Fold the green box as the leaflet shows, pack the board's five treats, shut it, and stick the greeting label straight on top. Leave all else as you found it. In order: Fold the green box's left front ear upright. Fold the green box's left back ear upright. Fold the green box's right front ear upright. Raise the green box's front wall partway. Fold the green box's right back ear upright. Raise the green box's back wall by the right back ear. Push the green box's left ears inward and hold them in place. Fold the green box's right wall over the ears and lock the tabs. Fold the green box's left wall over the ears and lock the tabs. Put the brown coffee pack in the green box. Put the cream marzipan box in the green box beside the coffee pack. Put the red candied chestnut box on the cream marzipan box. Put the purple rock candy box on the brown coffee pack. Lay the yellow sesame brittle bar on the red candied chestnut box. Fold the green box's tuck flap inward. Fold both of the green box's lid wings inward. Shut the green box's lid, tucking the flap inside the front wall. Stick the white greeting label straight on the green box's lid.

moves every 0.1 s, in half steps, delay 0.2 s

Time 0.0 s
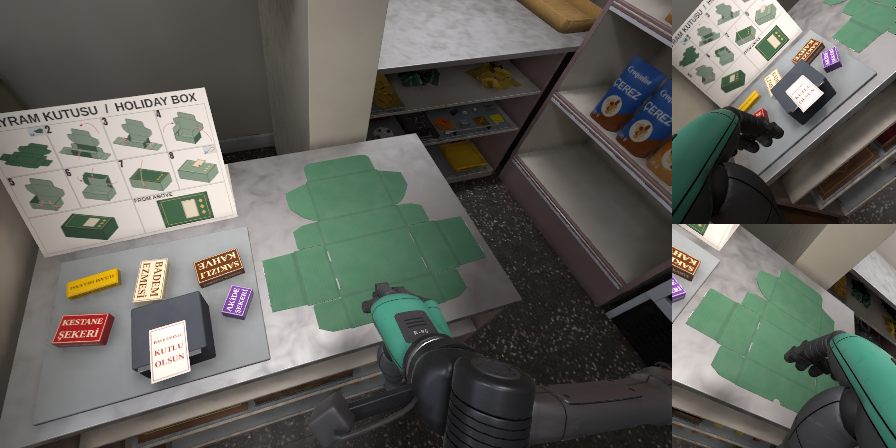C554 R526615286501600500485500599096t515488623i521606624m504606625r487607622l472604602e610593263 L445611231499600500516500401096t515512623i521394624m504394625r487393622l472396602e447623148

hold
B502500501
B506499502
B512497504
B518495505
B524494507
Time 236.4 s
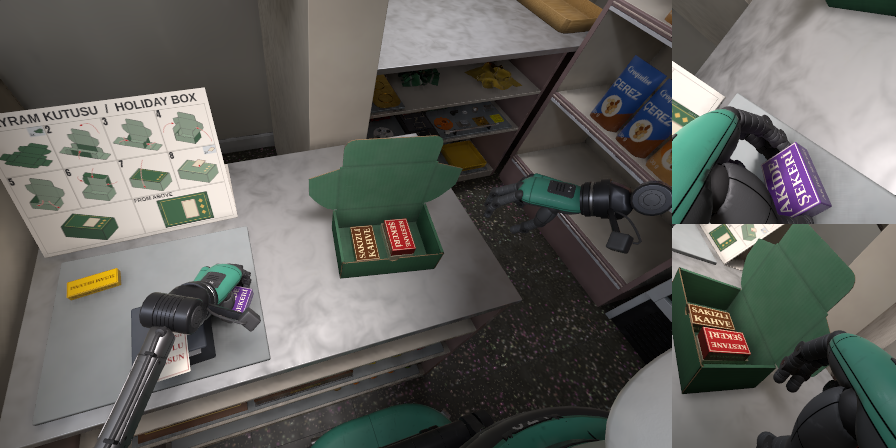C554 R597636355476596515418472550046t515517624i524577626m506577625r490540566l479539560e684567281 L462669322500600500483500401055t515489625i524419625m506418625r490460559l479460553e448614216

L500424500r500499498l500499498
L506404502500504500500
L525406513500524500500
L545426523500544500500r499498499
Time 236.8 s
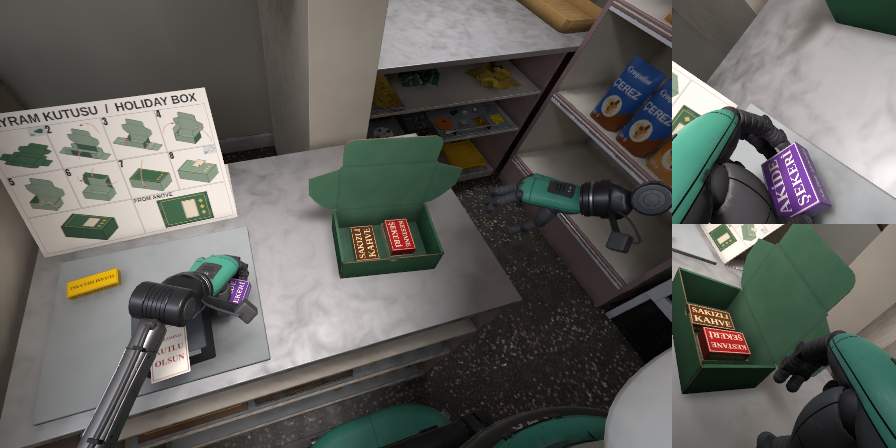C554 R597636355476596515418472550046t515517624i524577626m506577625r490540566l479539560e684567281 L462658322500600500483500402055t515489624i524419625m506418625r490459557l478459552e446611215

L563458534500560500500
L571484539500568500500
L579498541500572500500
L582502544500572500500
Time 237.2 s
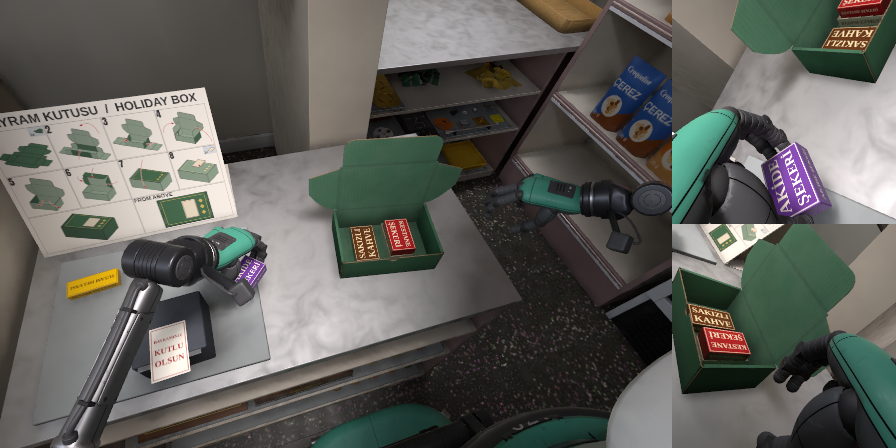C554 R597636355476596515418472550046t515517624i524577626m506577625r490540566l479539560e684567281 L472645328500600500452500412055t515488624i524419625m506418625r490457556l478458551e445610224

L589504549500568500500
L594504553502562501500
L594506553503550499500
L590506551500536500500
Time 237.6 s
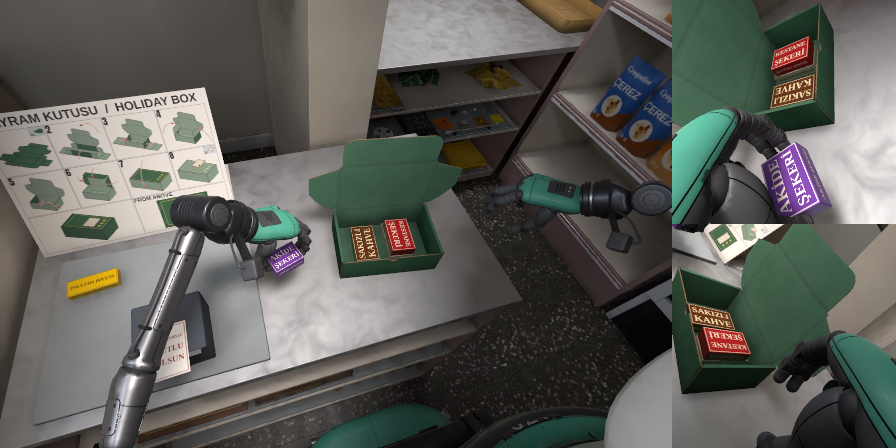C554 R597636355476596515418472550046t515517624i524577626m506577625r490540566l479539560e684567281 L492646339500600500413499450055t515488624i524419625m506418625r490457556l478458551e454617250

L589506551500526500500
L587504550502520501500
L587506550503518499500
L587506550502518501500
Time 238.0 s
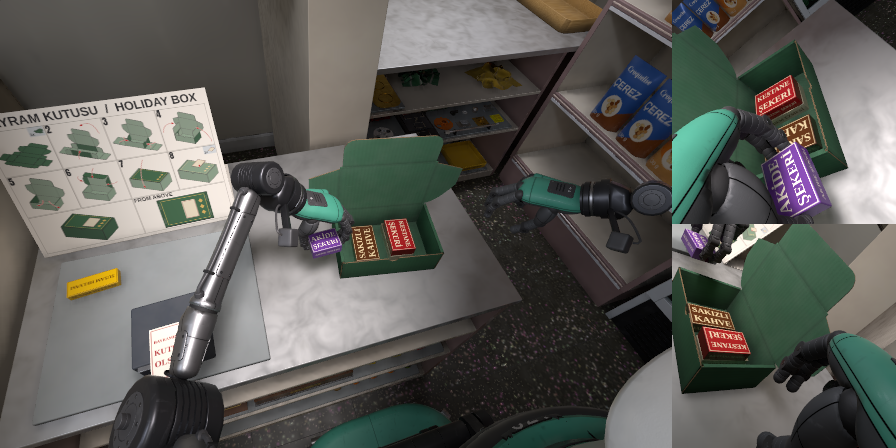C554 R597636355476596515418472550046t515517624i524577626m506577625r490540566l479539560e684567281 L510648349500600499405500470055t515488624i524419625m506418625r490457556l478458551e466617267

L587506550500518500500
L580506546502518501500
L551504530
L520500511503504499500
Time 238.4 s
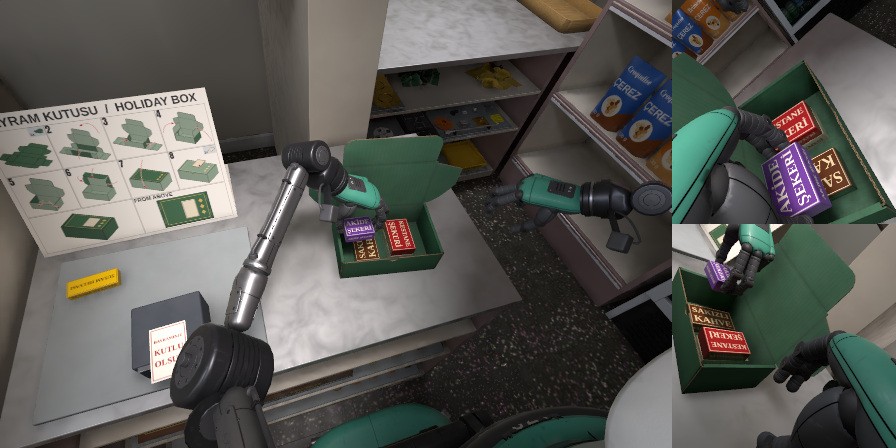C554 R597636355476596515418472550046t515517624i524577626m506577625r490540566l479539560e684567281 L525649358500600499402499482055t515488624i524419625m506418625r490457556l478458551e476615278

hold
hold
hold
hold
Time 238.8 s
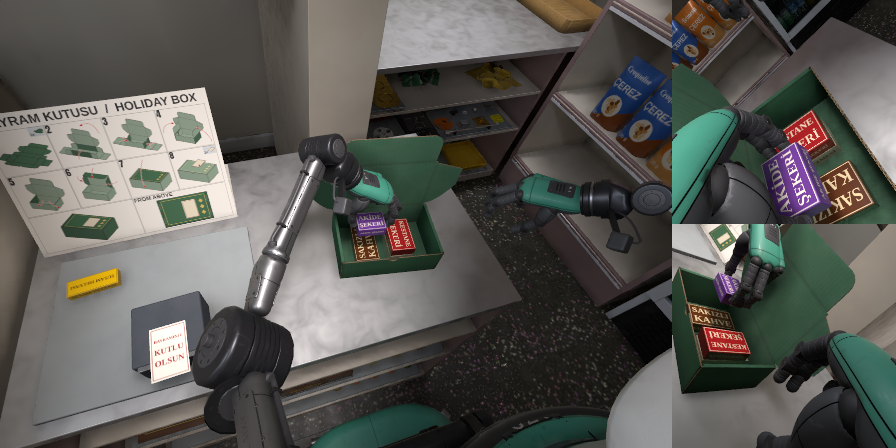C554 R597636355476596515418472550046t515517624i524577626m506577625r490540566l479539560e684567281 L530649361500600500401500485055t515488624i524419625m506418625r490457556l478458551e482613282

L502534501
L500564500
L500574500
L499556502
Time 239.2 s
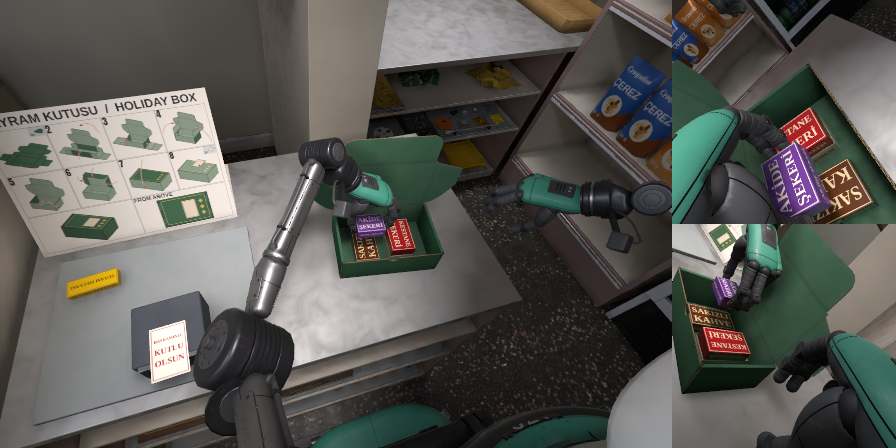C554 R597636355476596515418472550046t515517624i524577626m506577625r490540566l479539560e684567281 L530656361500600500401500485055t515488624i524419625m506418625r490457556l478458551e483615281

L500538500
L498522499
L500510500
L500504500
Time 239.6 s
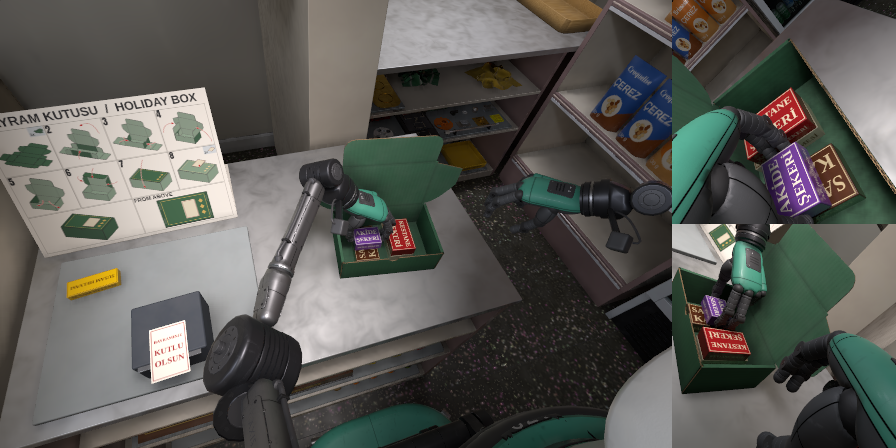C554 R597636355476596515418472550046t515517624i524577626m506577625r490540566l479539560e684567281 L530664361500600500401500485055t515488624i524419625m506418625r490457556l478458551e485617281

hold
hold
L498502499t500492500i499504500m500503500
Lt500499500i500499500m500499500
L496500499t500501500
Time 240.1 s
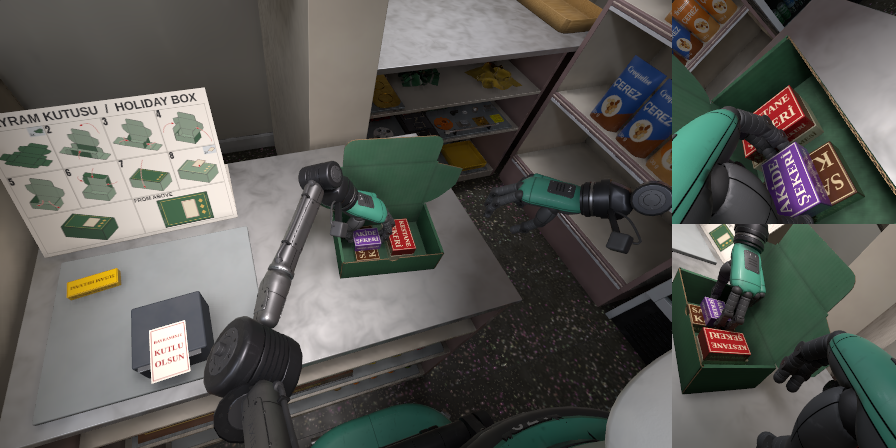C554 R597636355476596515418472550046t515517624i524577626m506577625r490540566l479539560e684567281 L530665361501600500401501485055t515489624i524419625m506418625r490457556l478458551e485617280

L496496499t500501500i500498500m500498500
L496480499t500502500i500498500m500498500
L496456499t500502500i500497500m500497500
L489426496500496500500t500505500i500495500m500495500r500501504l500501503
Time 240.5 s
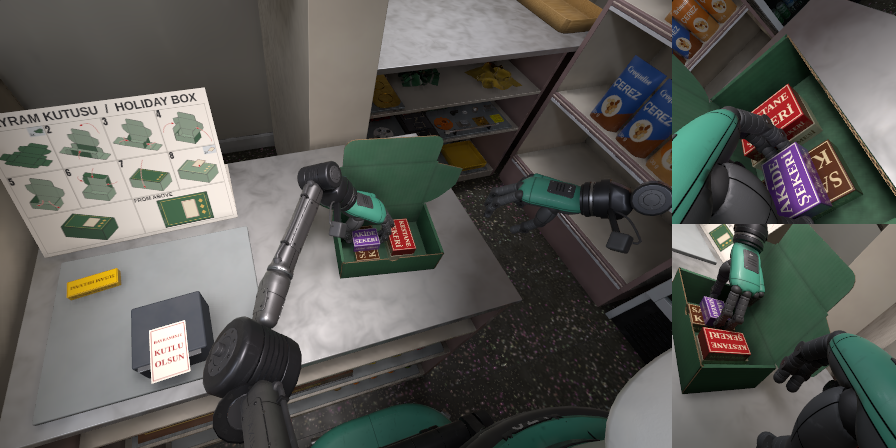C554 R597636355476596515418472550046t515517624i524577626m506577625r490540566l479539560e684567281 L529665361500600500401500485060t515491625i524417625m506416626r490457556l478458551e484617280

L472410490500490500500t500504500i500496500m500496500
L432426482500474500500t500502500r500502507l501502506e438490471
L395460473498462499500r500500504e420502444
L374482466498454499500r500499503l500500503
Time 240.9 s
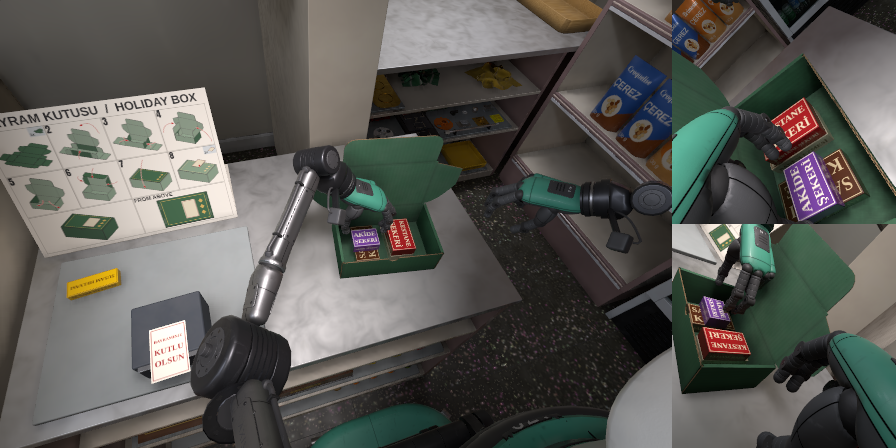C554 R597636355476596515418472550046t515517624i524577626m506577625r490540566l479539560e684567281 L527652360500600501402500482068t515495625i524412625m506412626r490458559l478459553e480615280

L370488465498452499500r500500502l500500502
L370488467498452499500r500500502l500500502
L371492470498452499500
L370494471498452499500r500501501
